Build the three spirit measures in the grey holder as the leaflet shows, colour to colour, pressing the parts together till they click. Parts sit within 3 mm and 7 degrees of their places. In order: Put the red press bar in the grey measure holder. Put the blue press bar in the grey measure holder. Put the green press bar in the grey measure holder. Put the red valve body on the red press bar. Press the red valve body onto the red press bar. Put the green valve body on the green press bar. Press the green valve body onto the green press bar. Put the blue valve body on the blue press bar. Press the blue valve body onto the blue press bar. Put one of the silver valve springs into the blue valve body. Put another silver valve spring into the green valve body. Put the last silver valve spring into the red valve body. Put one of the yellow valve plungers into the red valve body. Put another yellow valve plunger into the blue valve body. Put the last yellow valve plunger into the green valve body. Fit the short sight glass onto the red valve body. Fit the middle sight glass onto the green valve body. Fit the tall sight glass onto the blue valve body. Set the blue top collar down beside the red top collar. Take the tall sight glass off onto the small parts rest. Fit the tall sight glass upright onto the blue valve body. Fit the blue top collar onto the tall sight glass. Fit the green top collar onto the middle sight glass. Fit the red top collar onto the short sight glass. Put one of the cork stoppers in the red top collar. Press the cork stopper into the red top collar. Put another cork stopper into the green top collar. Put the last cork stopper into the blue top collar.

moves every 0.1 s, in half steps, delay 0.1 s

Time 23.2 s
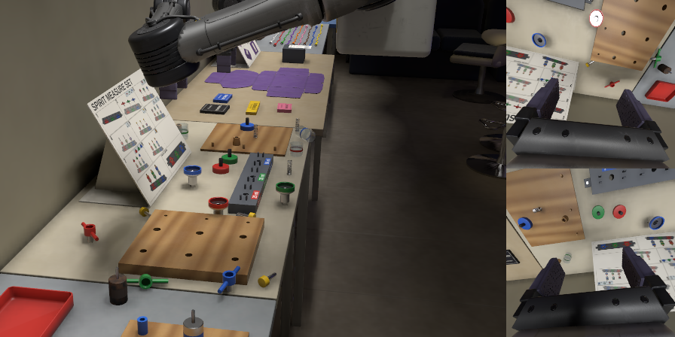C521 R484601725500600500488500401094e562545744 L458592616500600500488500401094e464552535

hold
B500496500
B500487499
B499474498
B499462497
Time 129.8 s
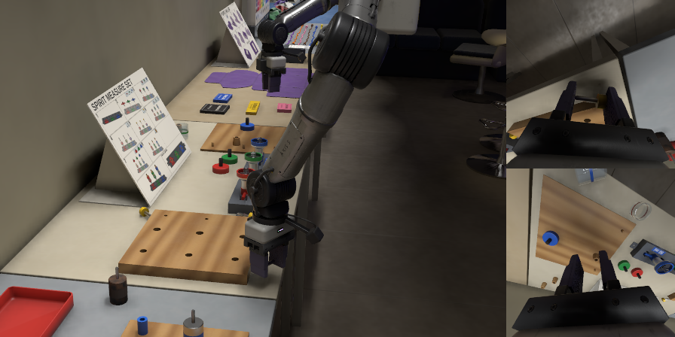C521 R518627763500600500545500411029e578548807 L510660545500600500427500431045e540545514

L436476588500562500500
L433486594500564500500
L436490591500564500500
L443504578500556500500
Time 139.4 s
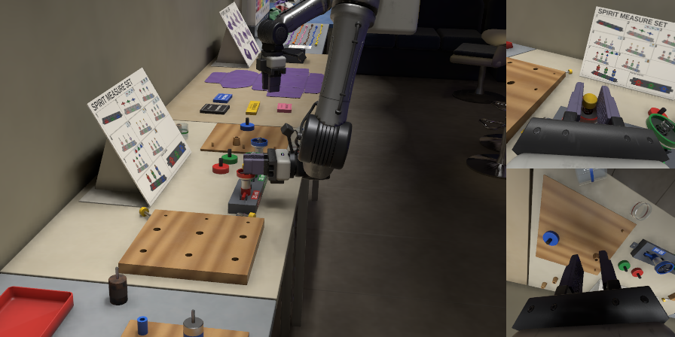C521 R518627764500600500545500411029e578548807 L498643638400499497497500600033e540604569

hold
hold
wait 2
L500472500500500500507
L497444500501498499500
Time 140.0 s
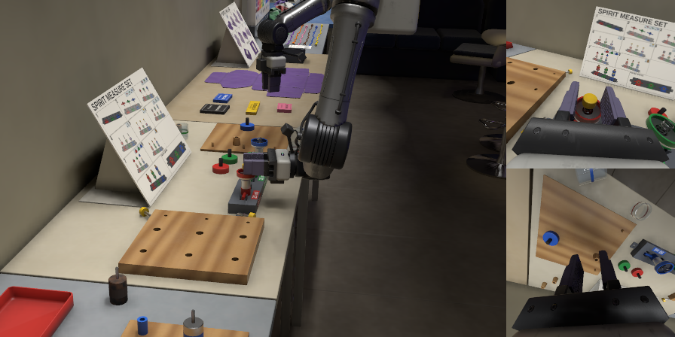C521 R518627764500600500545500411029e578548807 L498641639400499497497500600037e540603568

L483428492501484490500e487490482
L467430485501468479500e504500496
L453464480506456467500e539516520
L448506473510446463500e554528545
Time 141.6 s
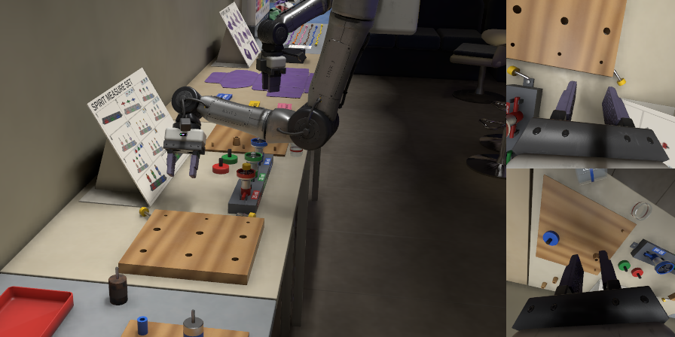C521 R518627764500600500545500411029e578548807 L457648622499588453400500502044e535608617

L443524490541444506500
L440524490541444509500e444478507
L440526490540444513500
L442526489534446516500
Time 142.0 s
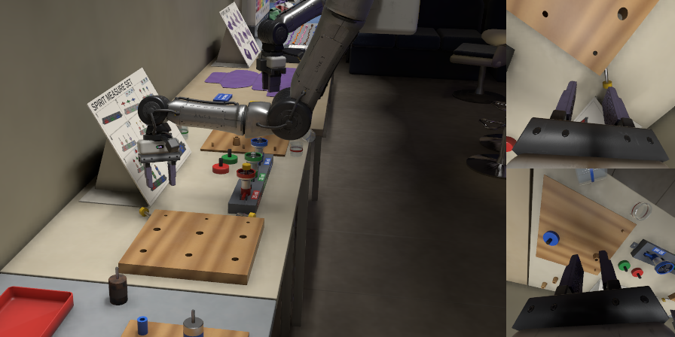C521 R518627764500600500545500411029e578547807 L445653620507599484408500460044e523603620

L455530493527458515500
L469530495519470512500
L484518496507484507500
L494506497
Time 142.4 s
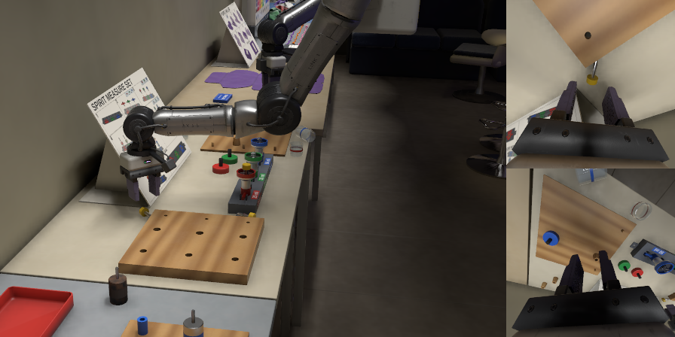C521 R518627763500600500545500411029e578548807 L437659618501600500421501439044e518601620

hold
hold
L501528499500502500500
L501556499500504500500
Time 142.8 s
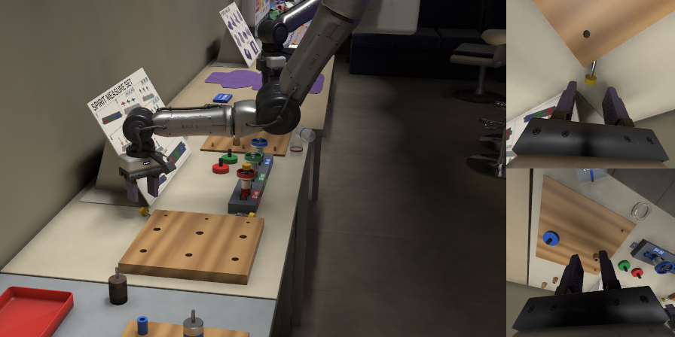C521 R518627764500600500545500411029e578547807 L437661618501600500421500439044e517600619

L501554499
L500538500
L501520501
hold
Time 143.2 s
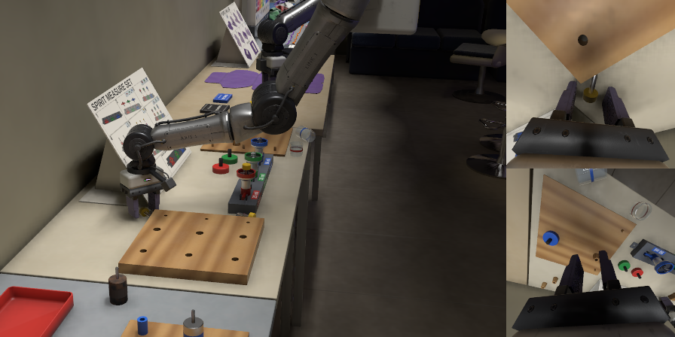C521 R518627764500600500545500411029e578548807 L437670618501600500420500440044e515600617

L500500500
L499500501500500500460
L500500500500500500460
L500500500500500500460
hold
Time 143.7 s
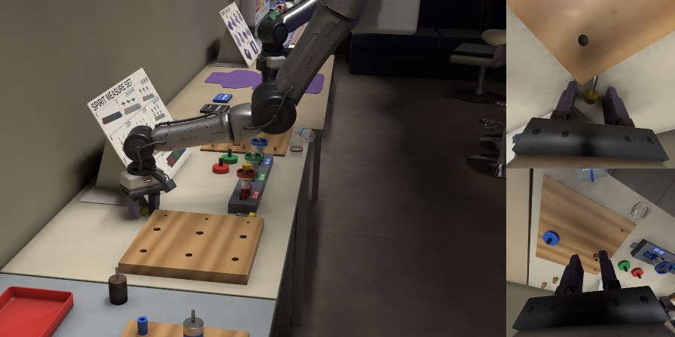C521 R518627764500600500545500411029e578548807 L437670618500600500420500440044e515600617

hold
L500500500500500500464
hold
hold
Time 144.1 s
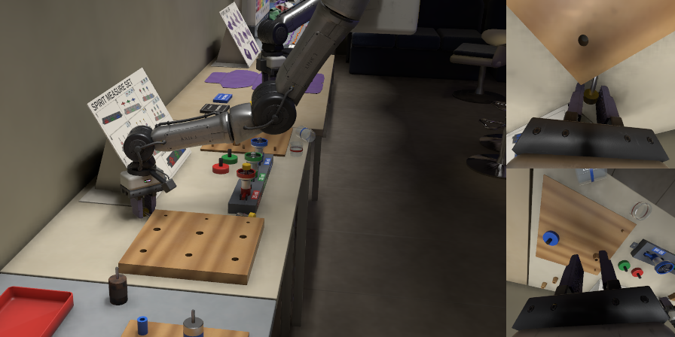C521 R518627764500600500545500411029e578548807 L437670618500600500420500440021e515600617

hold
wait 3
L500474500
L503446503
L520430519
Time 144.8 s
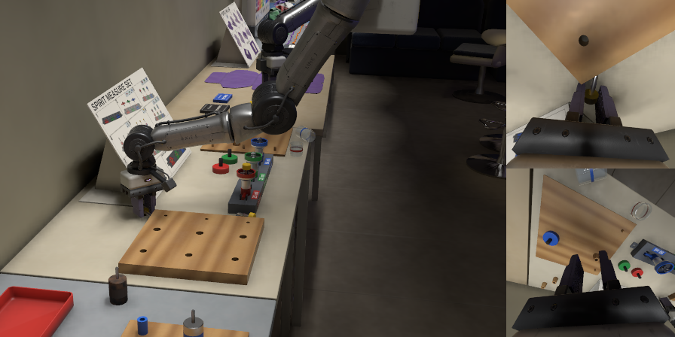C521 R518627763500600500545500411029e578548807 L437666618500600500420500440020e517601618

L542434540
L565472559500498500500e569522529
L577512570e574526506
L581536571e568524490
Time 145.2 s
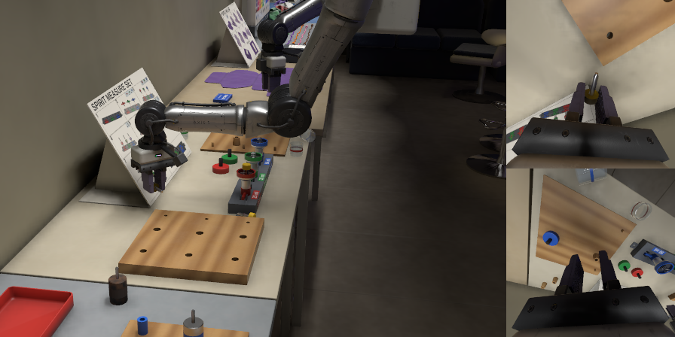C521 R518627764500600500545500411029e578548807 L447657628500600500420500439020e531605623

L571542565e558516491
L551542548e540508502
L532536530
L515522514
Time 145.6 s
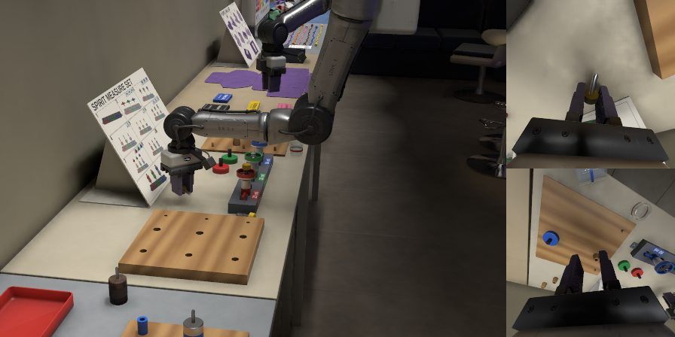C521 R518627764500600500545500411029e578547807 L461666640500600500420500439020e540607623

hold
hold
hold
L500510500
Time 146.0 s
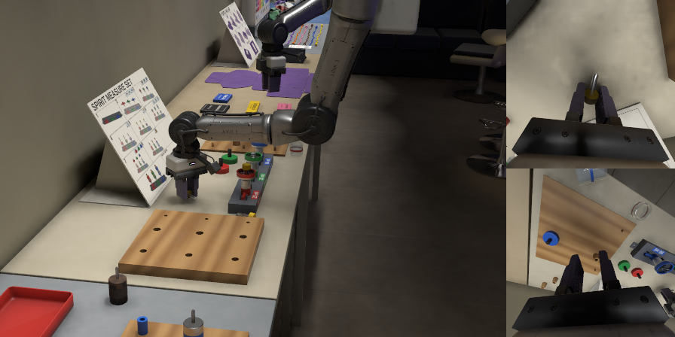C521 R518627763500600500545500411029e578547807 L462667641500600500420500439020e540607623

L500520500
L500516500
hold
L500500500
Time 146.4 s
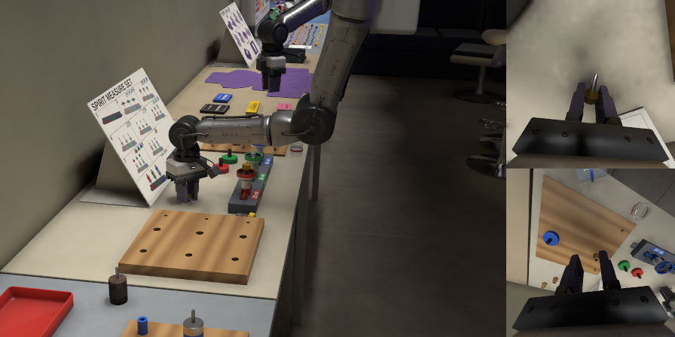C521 R518627763500600500545500411029e578547807 L462670641500600500420500439020e540607623

hold
L501500499500500500528
hold
L500500500
hold
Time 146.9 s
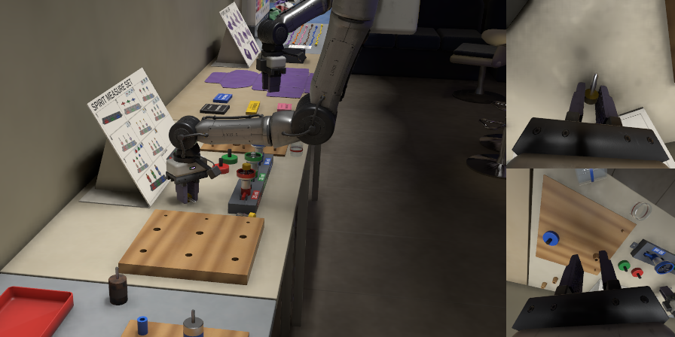C521 R518627763500600500545500411029e578547807 L462670641500600500420500439020e540607623

hold
hold
hold
hold
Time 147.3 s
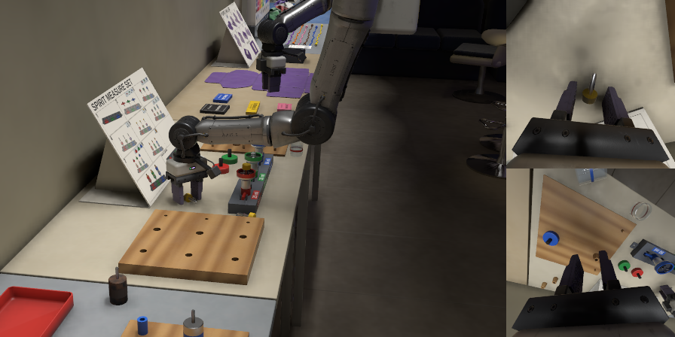C521 R518627764500600500545500411029e578547807 L462670641500600500420500439048e540607623

hold
hold
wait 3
L500472500500502500496
L500444500500510500500
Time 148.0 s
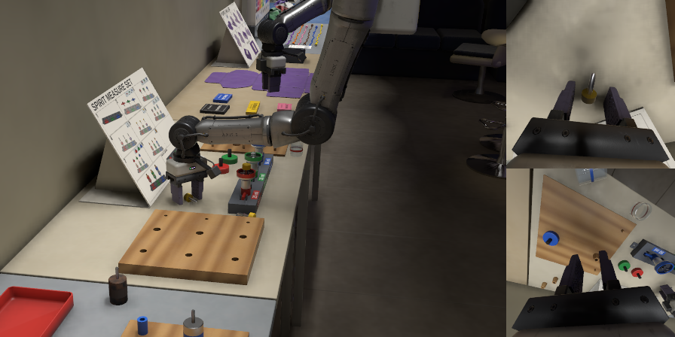C521 R518627764500600500545500411029e578547807 L462670641500600500420500440048e540608623

L499440501500534500500
L500452500499558499500
L499472499499568499500
L499490501499570499500
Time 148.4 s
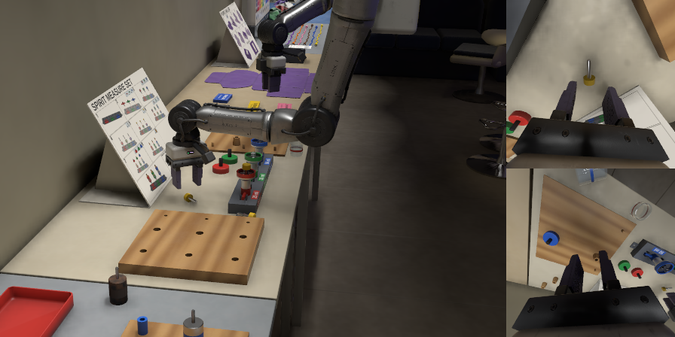C521 R518627764500600500545500411029e578547807 L462658641500600499406500467044e540609617

L499498501499572499500
L499500501497572500500
L500500500499570501500e485500464
L500500500500570500500
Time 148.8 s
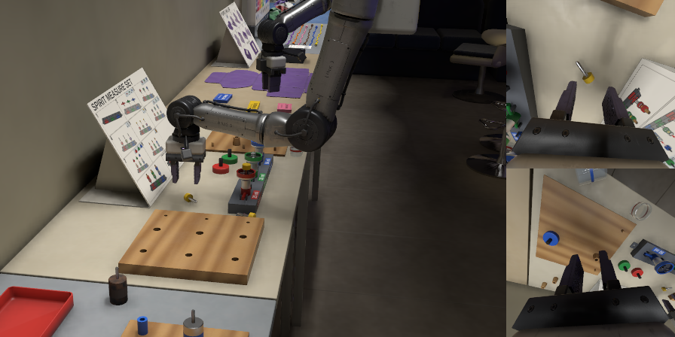C521 R518627763500600500545500411029e578547807 L461657641499600497402500520044e536609608

L499498501500572500500
L496498502499572501500
L499498501499570501500
L500498503500570500500e482494467
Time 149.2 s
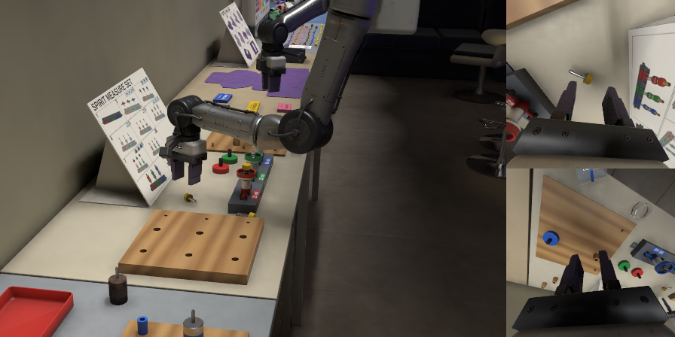C521 R518627763500600500545500411029e578547807 L461657642498600497427500568044e531608599

L499498501500572500500
L497498503499572501500
L499498501500572503500
L500498503501570501500e481490468
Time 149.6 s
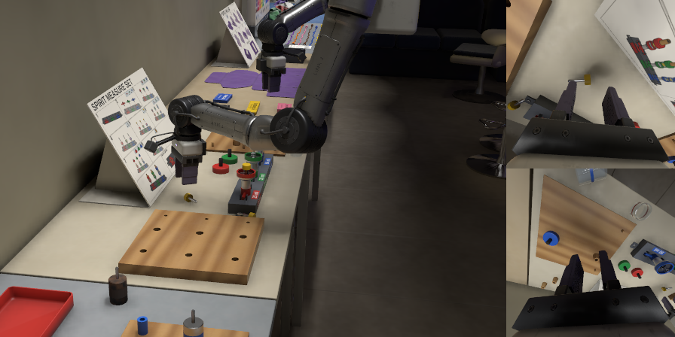C521 R518627764500600500545500411029e578547807 L461657642496600498472501596044e526605592

L500500500500570500500
L499498501501572501500
L499498501501572501500
L499498504501570501500
